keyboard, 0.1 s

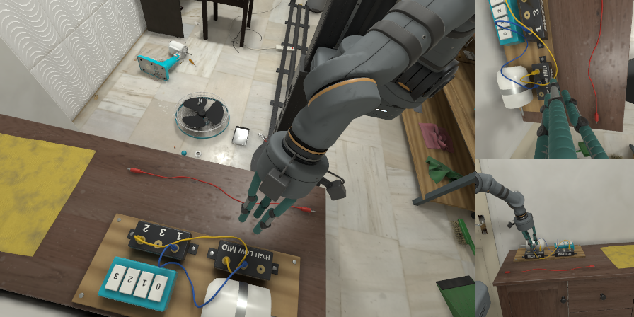R 75 459 130, -24 93 -28, -40 17 90, 29. Camera 594, 8 85 51, 100 -9 0

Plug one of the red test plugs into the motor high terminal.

> d8 r6 w8 i3 e4 l3
